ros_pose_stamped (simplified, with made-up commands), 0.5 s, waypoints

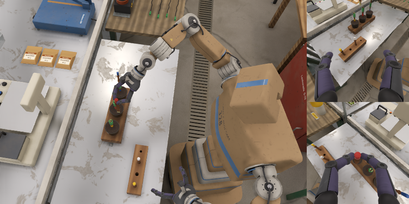R 576 -178 347, 63 35 -70, 50 -87 1, 11, tips 0 -15 146, 0 13 147. L 392 189 284, 40 -68 -61, -86 -51 0, 126, tips 0 75 146, 0 -74 147. Base. Camera 520 392 1387, -9 -46 -88, -99 12 4
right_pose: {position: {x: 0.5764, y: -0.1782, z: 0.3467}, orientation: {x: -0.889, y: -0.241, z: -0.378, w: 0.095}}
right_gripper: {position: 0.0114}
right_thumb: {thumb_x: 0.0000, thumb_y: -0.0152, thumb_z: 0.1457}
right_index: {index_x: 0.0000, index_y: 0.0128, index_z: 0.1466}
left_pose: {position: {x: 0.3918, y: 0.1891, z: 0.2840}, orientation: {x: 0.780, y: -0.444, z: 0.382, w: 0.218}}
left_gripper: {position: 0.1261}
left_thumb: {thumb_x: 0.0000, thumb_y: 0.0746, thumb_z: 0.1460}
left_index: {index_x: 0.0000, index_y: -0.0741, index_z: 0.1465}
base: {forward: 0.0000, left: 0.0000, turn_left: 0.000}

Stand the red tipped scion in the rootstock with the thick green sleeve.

right_pose: {position: {x: 0.5956, y: -0.2658, z: 0.3163}, orientation: {x: -0.889, y: -0.240, z: -0.378, w: 0.094}}
right_gripper: {position: 0.0004}
right_thumb: {thumb_x: 0.0000, thumb_y: -0.0023, thumb_z: 0.1401}
right_index: {index_x: 0.0000, index_y: -0.0056, index_z: 0.1379}
left_pose: {position: {x: 0.3921, y: 0.1882, z: 0.2841}, orientation: {x: 0.781, y: -0.444, z: 0.382, w: 0.217}}
base: {forward: 0.0000, left: -0.0001, turn_left: 0.000}
